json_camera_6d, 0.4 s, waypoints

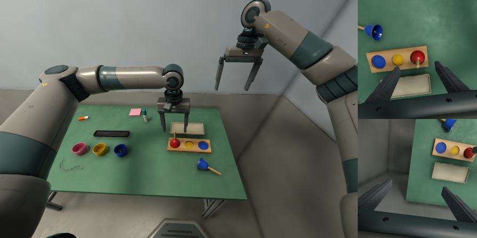R 248 -150 562, 0 73 68, -100 -3 3, 128. L -20 48 579, 0 73 68, -100 -3 3, 89. Camera 569, 0 -73 -68
{"right": {"position": [0.248, -0.150, 0.562], "rotation": [-0.042, 0.681, -0.731, -0.999, -0.028, 0.031], "gripper": 0.128}, "left": {"position": [-0.020, 0.048, 0.579], "rotation": [-0.040, 0.681, -0.731, -0.999, -0.028, 0.028], "gripper": 0.089}}

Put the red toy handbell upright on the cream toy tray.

{"right": {"position": [0.248, -0.150, 0.562], "rotation": [-0.042, 0.682, -0.730, -0.999, -0.028, 0.032], "gripper": 0.128}, "left": {"position": [-0.021, 0.095, 0.623], "rotation": [-0.048, 0.686, -0.726, -0.999, -0.029, 0.039], "gripper": 0.080}}
